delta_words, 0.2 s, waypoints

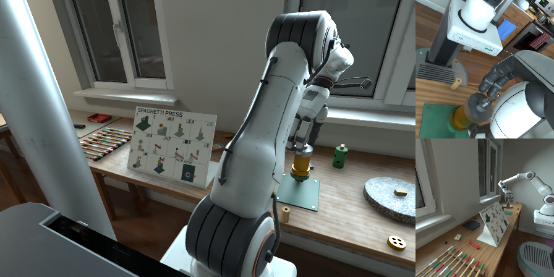R 300 387 652, -5 100 -4, -80 -6 -60, 66, tips 21 23 176, 33 110 178, 9 110 178, -14 59 90, -31 56 81. Base. Camera 1397, -3 46 89, 100 7 0

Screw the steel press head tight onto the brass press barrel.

R left 2 down 1 near 1 ccw 20 open 1t500500500i500500500m500500500r500500502l501500502 B500500500
